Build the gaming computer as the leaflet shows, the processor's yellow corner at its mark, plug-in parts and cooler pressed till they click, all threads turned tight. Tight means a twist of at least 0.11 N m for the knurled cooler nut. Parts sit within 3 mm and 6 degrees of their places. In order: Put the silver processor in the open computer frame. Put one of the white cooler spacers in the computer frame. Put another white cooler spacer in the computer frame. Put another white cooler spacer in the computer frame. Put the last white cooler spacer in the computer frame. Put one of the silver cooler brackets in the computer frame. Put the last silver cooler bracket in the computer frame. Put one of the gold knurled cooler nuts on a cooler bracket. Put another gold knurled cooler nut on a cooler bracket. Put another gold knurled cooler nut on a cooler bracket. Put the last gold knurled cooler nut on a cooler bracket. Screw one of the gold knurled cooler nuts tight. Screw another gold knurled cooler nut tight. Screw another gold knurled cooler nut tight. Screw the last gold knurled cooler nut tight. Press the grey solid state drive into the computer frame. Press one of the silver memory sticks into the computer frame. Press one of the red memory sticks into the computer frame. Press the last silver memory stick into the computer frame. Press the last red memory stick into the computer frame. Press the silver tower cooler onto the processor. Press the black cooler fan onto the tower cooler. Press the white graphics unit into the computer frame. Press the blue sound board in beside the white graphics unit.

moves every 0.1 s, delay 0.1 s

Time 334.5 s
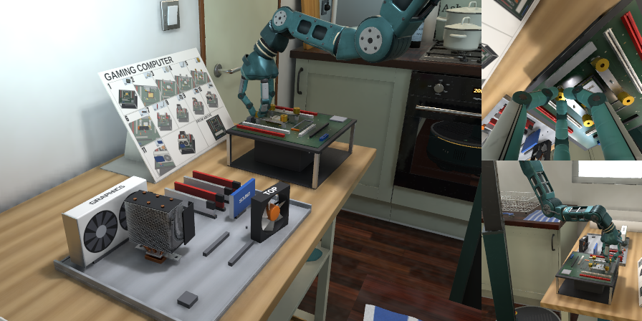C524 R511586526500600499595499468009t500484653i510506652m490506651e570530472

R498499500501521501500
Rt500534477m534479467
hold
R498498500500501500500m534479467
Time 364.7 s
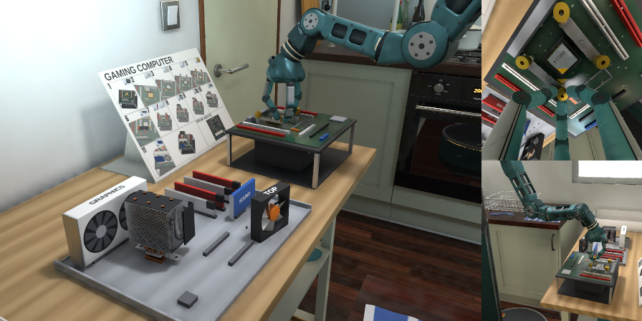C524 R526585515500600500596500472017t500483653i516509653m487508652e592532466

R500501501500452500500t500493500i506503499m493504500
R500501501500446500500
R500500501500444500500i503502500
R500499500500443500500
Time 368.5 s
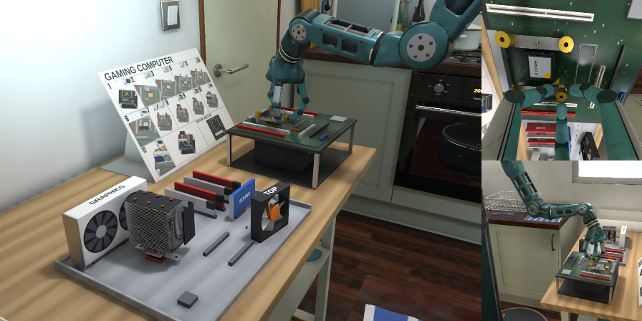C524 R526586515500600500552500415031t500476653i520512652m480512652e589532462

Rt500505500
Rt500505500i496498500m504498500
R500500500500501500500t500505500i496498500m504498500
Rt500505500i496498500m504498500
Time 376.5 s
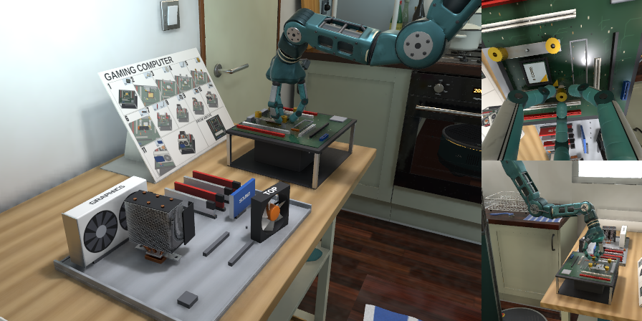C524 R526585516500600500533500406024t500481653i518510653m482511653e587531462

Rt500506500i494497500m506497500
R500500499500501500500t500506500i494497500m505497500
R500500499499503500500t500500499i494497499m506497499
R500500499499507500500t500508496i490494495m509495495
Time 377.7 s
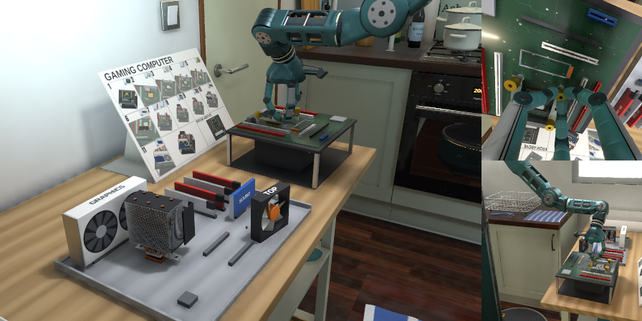C524 R526586515499600500422499438010t500485653i511506652m489506652e570517470

R502498499500556507500
R502498499497556509500
R503498500490555511500
R503497500485553512500
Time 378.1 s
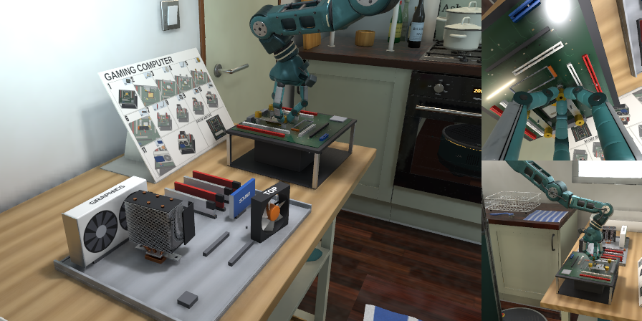C524 R526586516490599503401490514010t500486652i511506652m489506652e566508478

R502497499487553508500i464478465m536477465
R501498498492554501500i463477464m536477465
R499498497497555495500i463477463m536477465
R498498497499556491500i463477463m536477465
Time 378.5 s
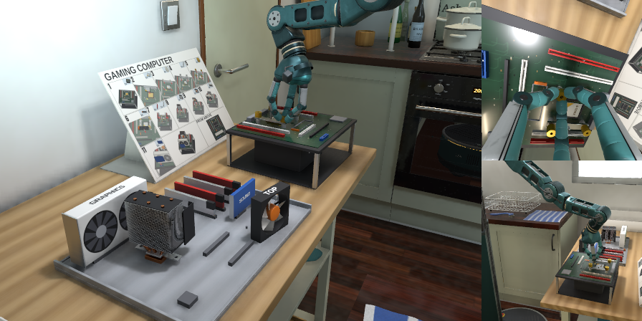C524 R526586516484599500441490580010t500486652i511507653m489506652e571507486

R498498498497556491500i463477463m536477465
R498499499494556494500i463477463m536477465
R499499499495556497500i463477463m536477465
R499499499497557499500i463477464m536477466
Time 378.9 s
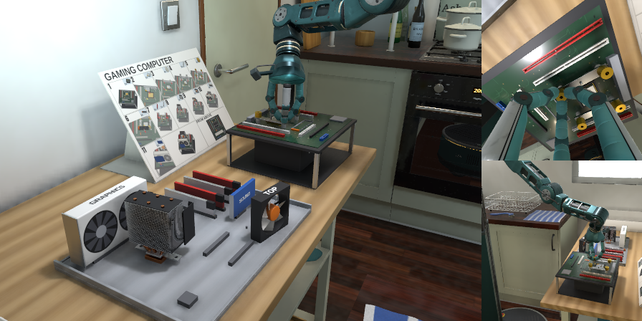C524 R526586516499600502516498599010t500486652i511506652m489506652e574508487

R499499498499557500500i464477465m536477466
R499499498500556501500i464477464m536477465
R499499498501548501500i464477464m536477465
R499498498501540501500i464477464m536477465
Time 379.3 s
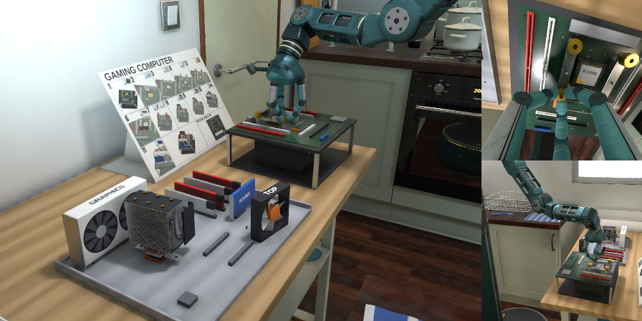C524 R527586516502600499582499557010t500486652i511506652m489506652e584522479

R499499499501536501500i464476464m535477465
R499499499501535501500i463476464m535477466
R499498499502534501500i463476464m535477466
R499498499502534501500i463476464m535477466
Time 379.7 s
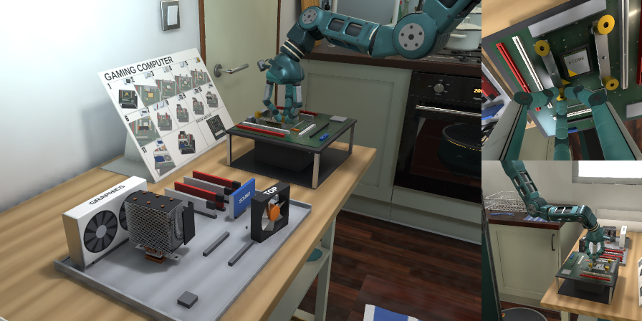C524 R526586515501600499600499510010t500486652i512507652m489506652e590529472

R499499499501535501500i463476464m535477466
R500498500501532501500t500532477i462475463m535477466
R501498500502521500500i462475463m535477467
Ri461475463m535478467
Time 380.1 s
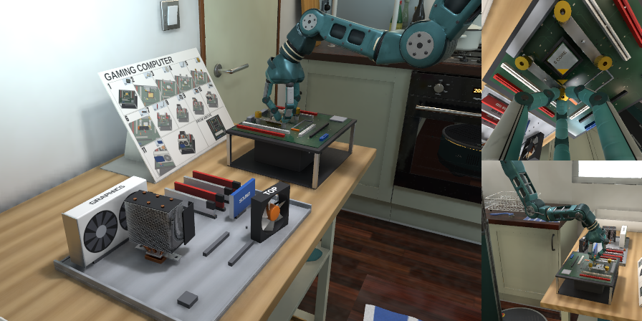C524 R526586515500600499594499465010t500488652i513507653m490506652e592532466

Ri462475463m535478467
R501498500501501501500i461475463m535478467
Ri461475463m535478467
Rt500525484i469479474m528482477
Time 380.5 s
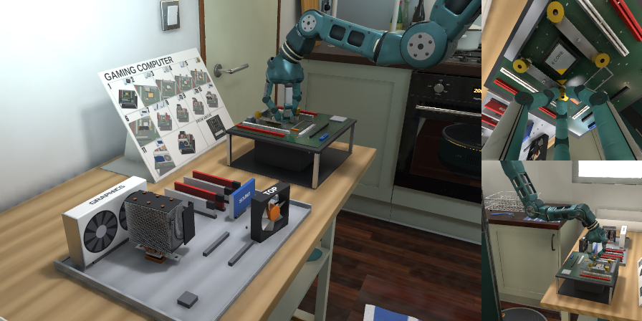C524 R526586515500600499593499462009t500488652i513508653m490506652e592532466

Rt500509496i488492494m511493494
R501498500501500500500t500499500i500500501m499500500
Rt500499500i501500500
R501497500t500499499i501500499m499501499
R501487501t500499499i501501499m498501500
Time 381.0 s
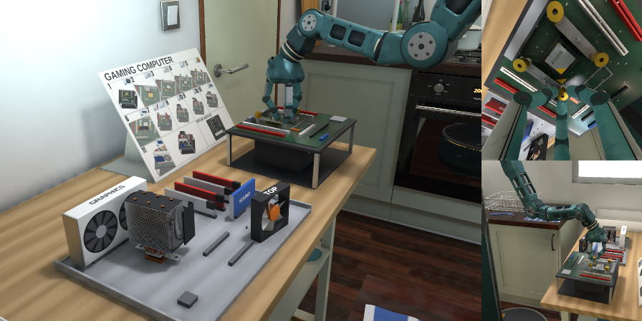C524 R526586515501600499593499462015t500485653i515509654m488507652e592532466

R500476501t500496499i504502499m495503500
R500480501t500492499i506504499m492504500
Rt500493500i505503499m493504500
Rt500496501
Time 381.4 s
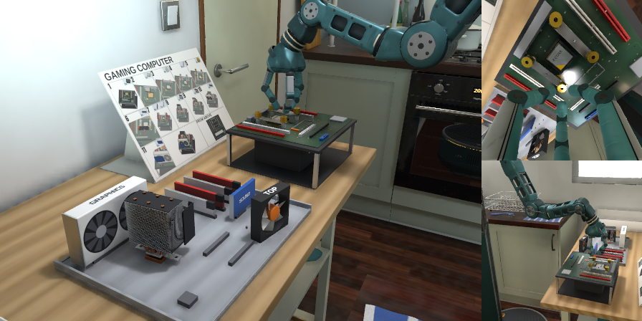C524 R526579515500600500593500462026t500479651i519511652m483510652e592532466

Ri501500500m498501501
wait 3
R499499500
hold
hold
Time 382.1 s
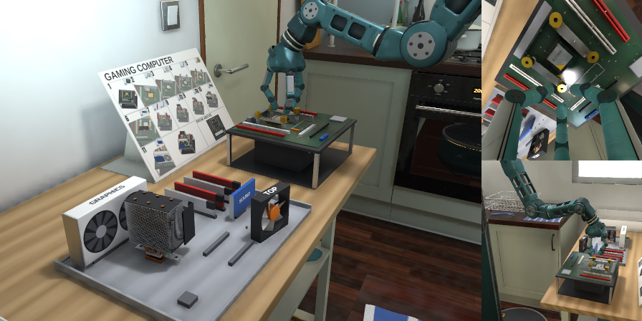C524 R526579515500600500593500462031t500476653i521512652m479512653e591532466

hold
R501498503502492503500
R502497507504482506500
R502496509506473507500
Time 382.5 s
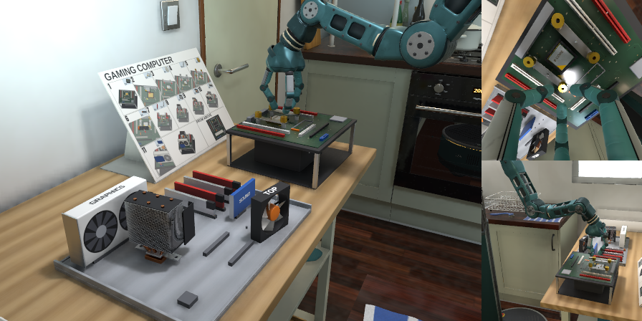C524 R526578516499600501594501466031t500476653i521512652m479512653e592532466

R501496509508468506500
R500497509510464505500
R499498509510462504500
R499498509511462503500
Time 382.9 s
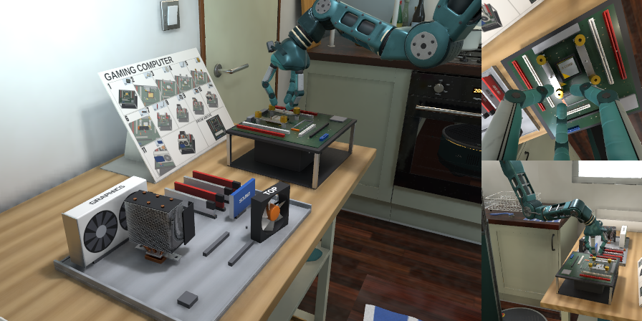C524 R526577520488599509599511510031t500476653i521512652m479512653e595532468

R498499510512462502500
R498500509512461500500
R497500509513461499500
R496501508514462498500
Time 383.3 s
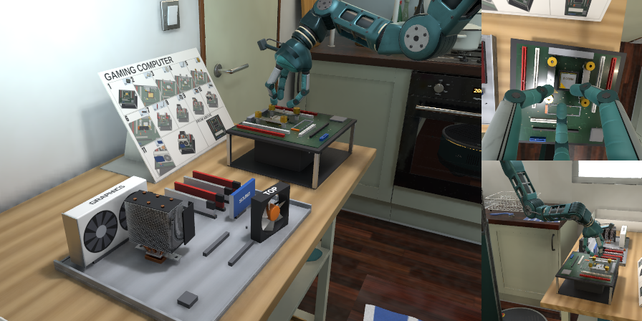C524 R525576524478596516578507562031t500476653i521512652m480512653e593529474

R496501508514463497500
R496501507514463496500
R496501507515463496500
R496501506515463495500
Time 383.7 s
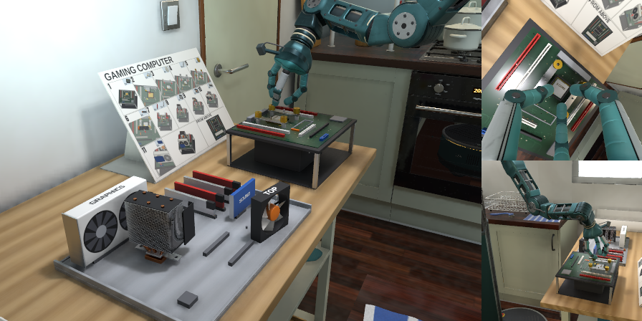C524 R524577527471593522534488593031t500476653i521512652m480512653e588524480

R497500506515463494500
R497500506515463492500
R498500505515464492500
R498499504515464491500
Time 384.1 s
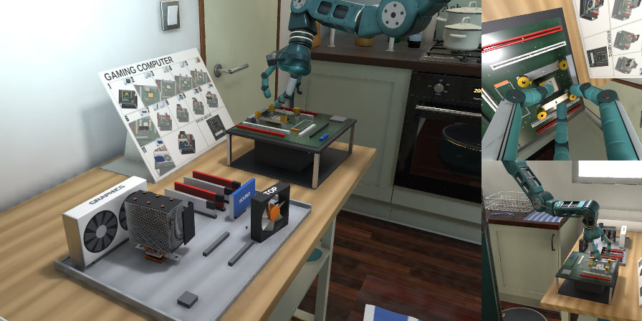C524 R522577530466591525480467592031t500476653i521512652m480512653e583519483

R499500503515464490500
R500499503515464490500
R501499501514464489500
R502499501514464489500
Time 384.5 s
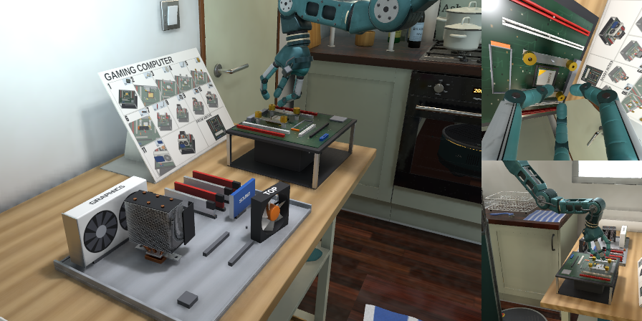C524 R522577532465590526434456561031t500476653i521512652m480512653e578517481

R503498500513464488500
R504499500512464488500
R504498499512464488500
R505499499511464487500
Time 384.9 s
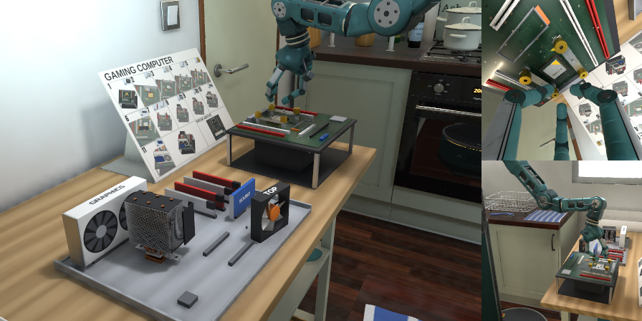C524 R523576532466591525408463510031t500476653i521512652m480512653e577518477

R506498499511463487500
R507498499509463487500
R507499498508463487500
R507499499507463487500
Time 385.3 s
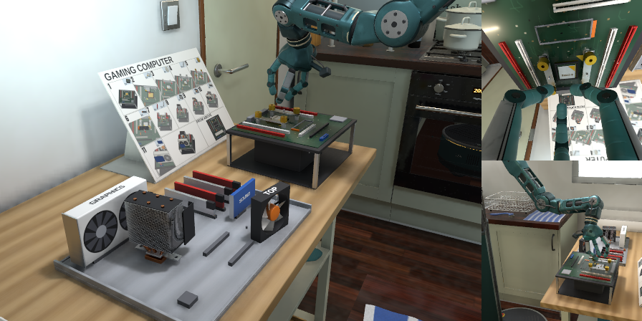C524 R526576532471593521412483456031t500476653i521512652m480512653e579523472

R508499499506463487500
R509498500505462488500
R510499501503462488500
R510501502502462488500
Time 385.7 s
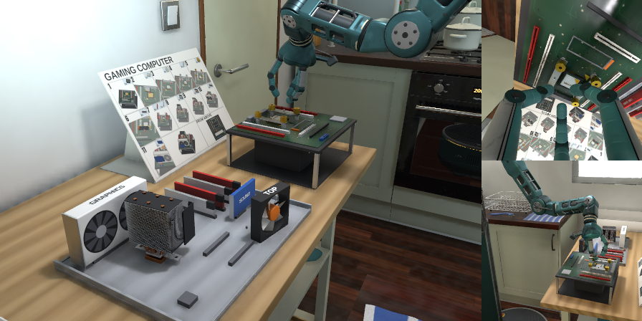C524 R529575531479597515447502415031t500476653i521512652m480512653e584528468

R510502503501462488500
R511503502498463488500
R511505502496464488500
R509508502496471491500
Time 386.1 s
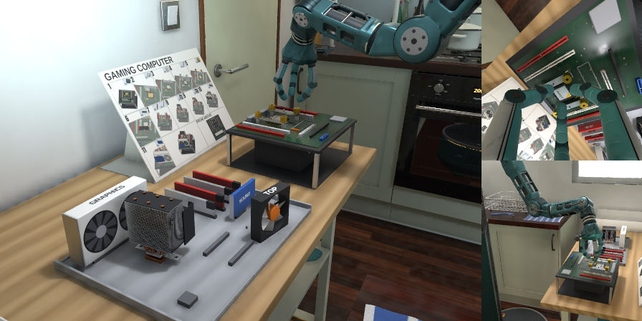C524 R534576532490599507499507400031t500476653i521512652m480512653e589530468

R506509501496479493500
R504506500498489496500
hold
R500500499500499500500
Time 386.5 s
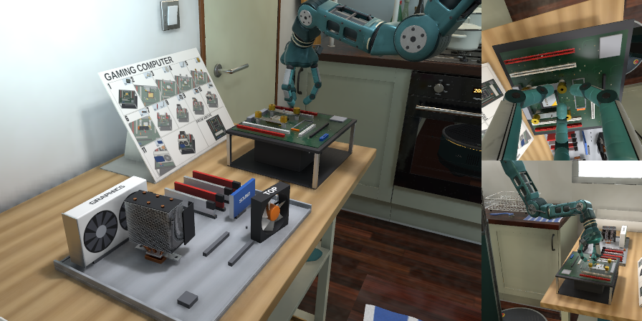C524 R537579532500600500531500405031t500476653i521512652m480512653e590529470

hold
hold
R500511500
R500521500
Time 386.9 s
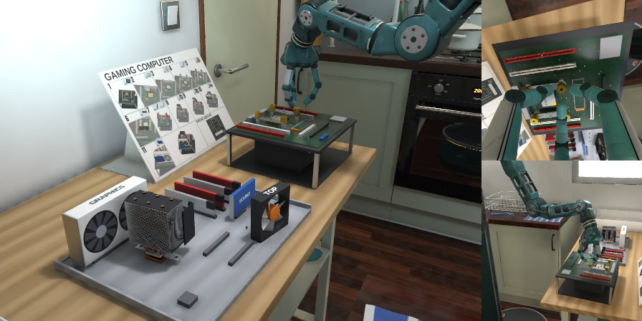C524 R537579532500600500532500405031t500476653i521512652m480512653e590529470

R500518500
R500507500
hold
hold
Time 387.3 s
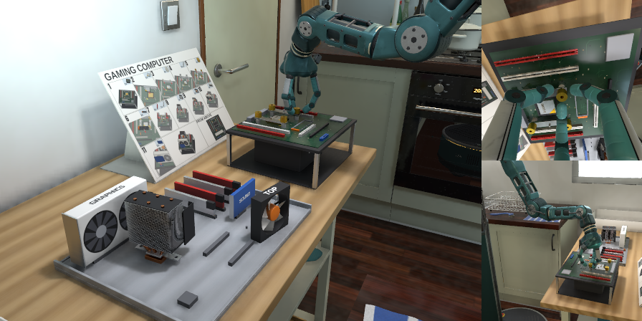C524 R537585532500600500532500405031t500476653i521512652m480512653e590530470

R500499500t500503500i498499500m503498500
R500499500500501500500t500505500i496498500m505497500
Rt500505500
Rt500505500i496498500m505497500
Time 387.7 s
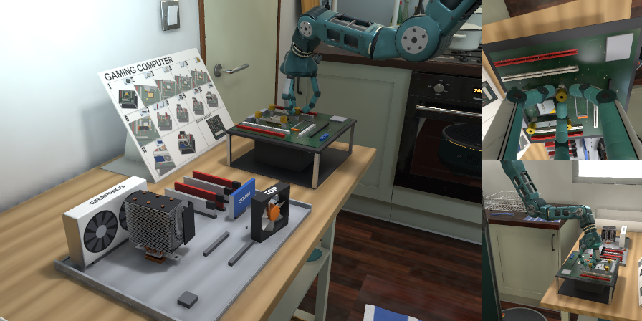C524 R537585532500600500532500405026t500479653i519511652m482511653e590530470

Rt500505500i496498500m505497500
R500500500500501500500t500505500i496498500m505497500
R500500500500502500500t500503500i496498500m505497500
R500500500500506500500t500500499i496498500m501499499
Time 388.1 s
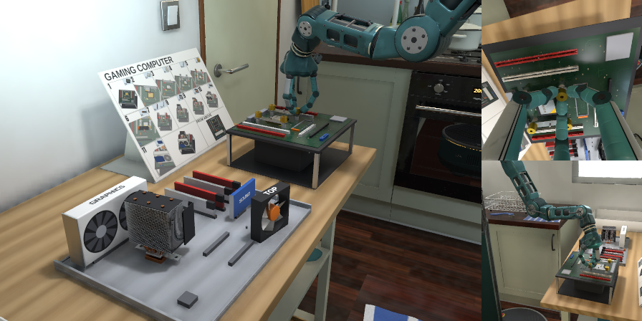C524 R537585532500600500531500405016t500484653i515509652m487508653e590530470

R500501500500523500500t500505498i496498498m506497497
R500501500500540500500t500511495i490494494m513492492
R500500500500551500500t500517492i484491489m519489488
R500500500500555500500t500517491i483490489m520488487
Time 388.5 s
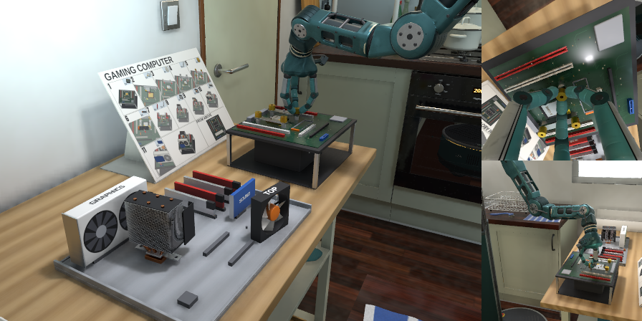C524 R537585532500600500501500400013t500485653i513508652m488507653e586528471

R500500500500556500500
R500499499500557500500m519489488
R501499499501556503500t500516492
R501499498503556506500
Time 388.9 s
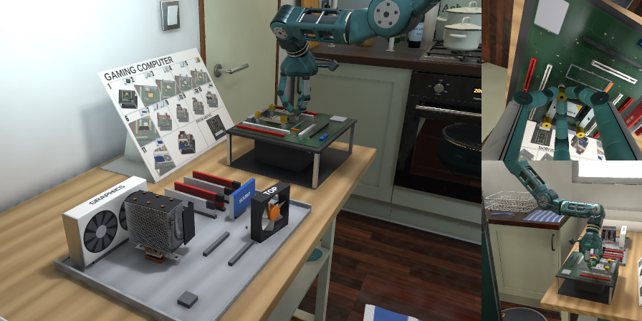C524 R537585532499600500429499430011t500486652i512507651m489507652e575516478

R501498498503555508500
R501498498503556509500
R501498498501555510500
R500498498499555510500
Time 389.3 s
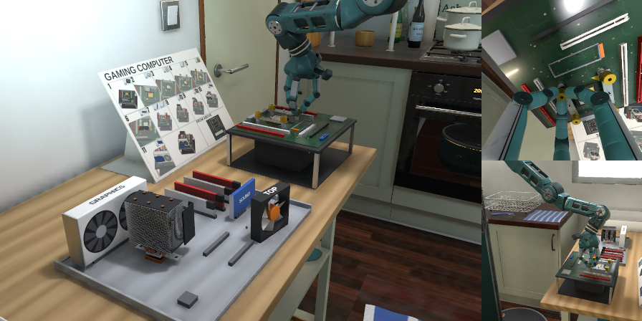C524 R537585532492599509400491503011t500486652i512507651m488507653e571508485

R500498499496555509500i484490490m520487487
R499498499494555508500
R499498499493555507500m520487487
R498498500492555506500i483490489m519487487
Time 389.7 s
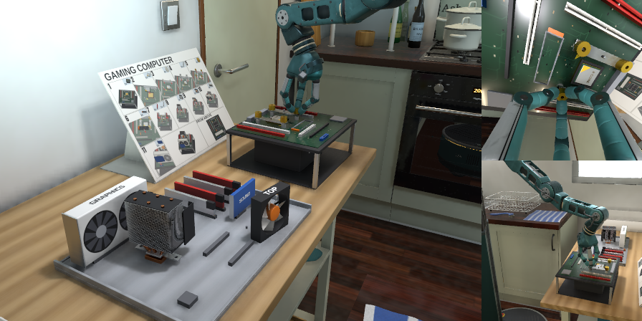C524 R537585532489598514434483573011t500486652i513507652m488507653e575506491

R498499500491555505500m519487487
R498499500491555503500m519487487
R497499501490556499500m519487487
R497499501490555497500m519488487
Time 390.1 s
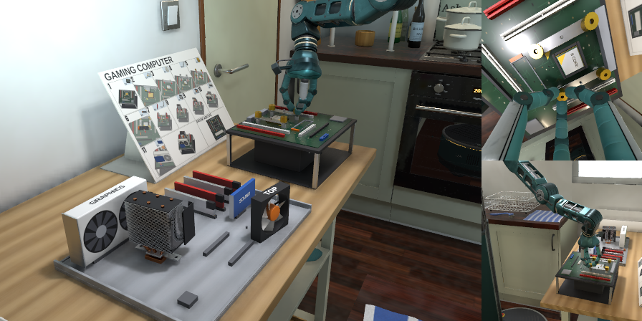C524 R537585532493599509508491599011t500486652i513508652m489507653e581508494

R498500501493556498500m519488487
R498500501497556499500m519488487
R499499500499556500500m519487487
R499500500500556501500m519487487
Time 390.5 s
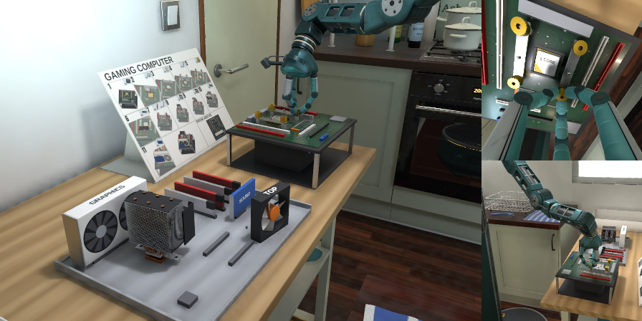C524 R537585532501600500577499563011t500486652i513507652m488507653e587516490

R499500500501557501500m519487487
R499499500501556500500m519487487
R500499500501555500500m519487487
R500499500501552500500m518487487
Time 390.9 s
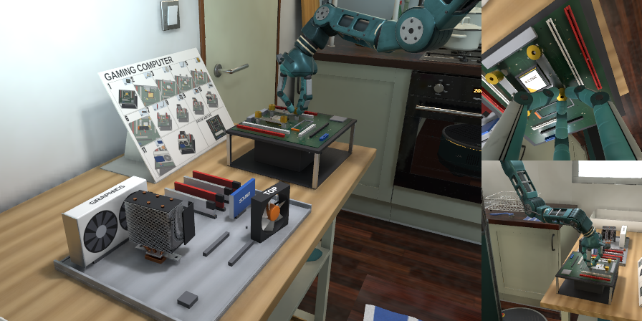C524 R537585532501600499599499488011t500486652i513507652m489507653e593527477

R499499501501533500500m518487488
R499499501501513500500m518487488
Ri483489489m518487487
Ri483489489m518487487
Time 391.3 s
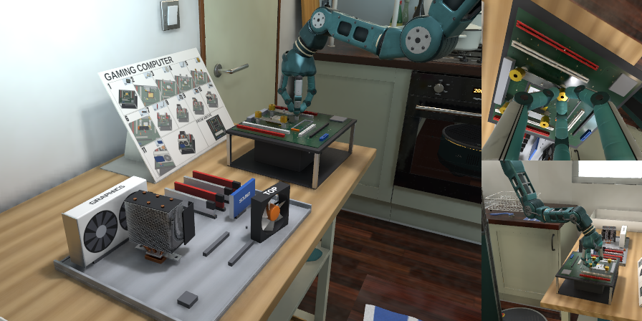C524 R537585532500600499581500442011t500487652i513508652m489507653e594530472

R500499501t500511494i487492492m514490491
Rt500504499i495497498m505497498
R500499500500498500500t500499500i501500500m499500500
R500499500500495500500t500499500
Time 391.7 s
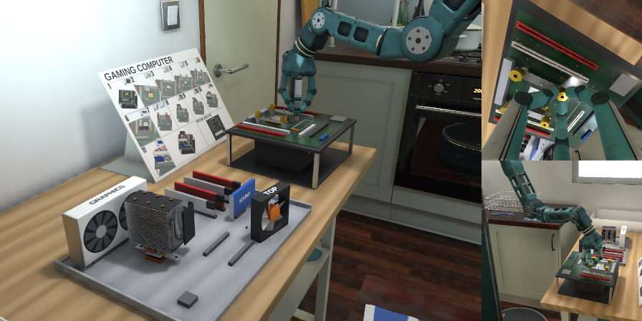C524 R537585532500600500581500442013t500486653i514508652m488507653e594530472

R500500500500489500500t500498499i501501499m499501499
R501501500500477500500t500498499i501501499m499501499
R501501500500463499500t500494500i505503500m494503500
R501501500500453499500t500493500i507504500m491505499
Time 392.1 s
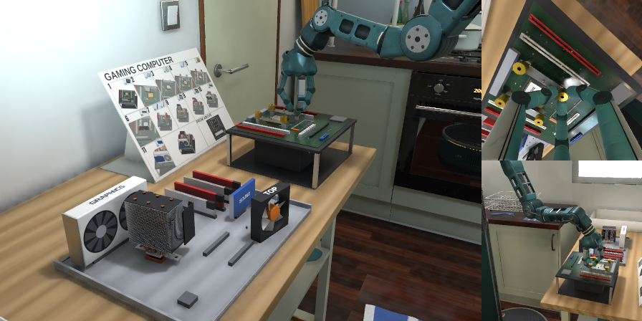C524 R537585532500600500593500463018t500483652i516509652m486508653e594530473

R500500500499447500500i505503501m494504500
R500500500499444500500t500497500i501501500
R500500501499443500500
R500500501500443501500
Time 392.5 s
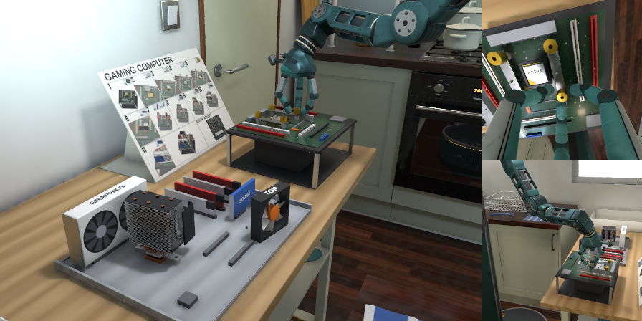C524 R537585532501600500593499538031t500477652i521512652m479512652e591523483

R500499500502444501500
R500498499505444503500
R501498498508444504500
R501499498510445503500
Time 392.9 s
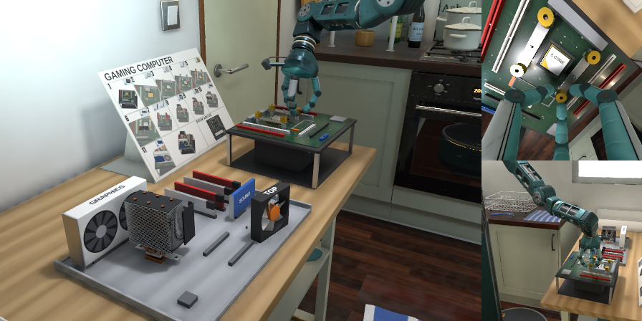C524 R537585532496600505536497593031t500476652i521512652m479512653e583510494

R501499498510445500500
R500499499509445498500
R499499499508445496500
R499500499508445494500
